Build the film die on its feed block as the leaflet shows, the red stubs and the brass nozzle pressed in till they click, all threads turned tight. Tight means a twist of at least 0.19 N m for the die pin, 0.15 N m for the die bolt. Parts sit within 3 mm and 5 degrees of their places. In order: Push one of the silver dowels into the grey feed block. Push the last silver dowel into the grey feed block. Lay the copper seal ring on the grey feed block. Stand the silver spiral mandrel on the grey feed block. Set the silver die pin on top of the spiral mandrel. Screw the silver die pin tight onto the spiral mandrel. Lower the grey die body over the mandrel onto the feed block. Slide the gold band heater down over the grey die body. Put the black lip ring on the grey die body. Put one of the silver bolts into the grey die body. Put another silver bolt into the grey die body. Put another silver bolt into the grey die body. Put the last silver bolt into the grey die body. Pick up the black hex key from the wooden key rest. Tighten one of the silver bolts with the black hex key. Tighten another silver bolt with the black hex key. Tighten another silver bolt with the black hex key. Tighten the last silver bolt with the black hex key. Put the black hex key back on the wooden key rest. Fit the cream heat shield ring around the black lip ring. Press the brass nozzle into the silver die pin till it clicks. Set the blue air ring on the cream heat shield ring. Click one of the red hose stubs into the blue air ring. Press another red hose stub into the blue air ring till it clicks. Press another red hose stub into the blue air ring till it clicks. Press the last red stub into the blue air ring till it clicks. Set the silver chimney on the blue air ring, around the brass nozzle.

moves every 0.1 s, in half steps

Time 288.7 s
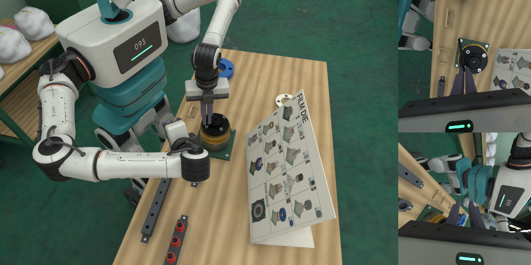C553 R470650369465550579479413546026e418615322 L501668389499600500598501519005e523582459

L503500501500384500500
L501498502500384500500
L501500502502384499500e472464496
L501500502502384499500
L501500502500386500500
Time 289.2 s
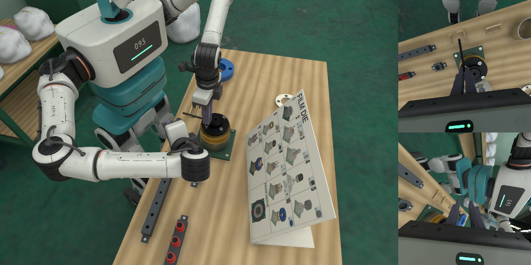C553 R469650369465550579479413546026e418615322 L502668390500600500529500596005e517574458

L499500503500386500500
L499500503500392500500
L498500501500432500500
L500502500500476500500
L500506500
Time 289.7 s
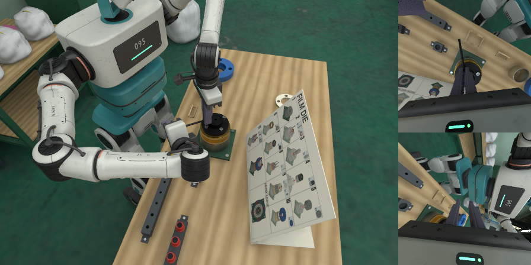C553 R470650369465550579479413546026e418615322 L502668390500600500467500594005e511568457

L500508500
L500508500
L500508500
L500506500
hold
hold
